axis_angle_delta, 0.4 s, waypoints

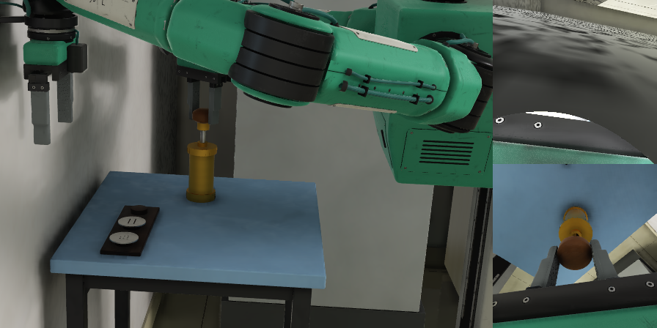R 471 -102 171, 0 1 -100, 78 -62 0, 42. L 639 353 260, 0 0 -100, 0 -100 0, 110. Camera 335 1450 557, 3 -95 -30, -100 -4 4

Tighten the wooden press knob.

right position: 0.0 0.0 -0.4; rotation: 0.00 0.01 -1.00 44.0; gripper: 3.2
left position: 0.0 0.0 0.0; rotation: 0.68 -0.73 -0.06 0.1
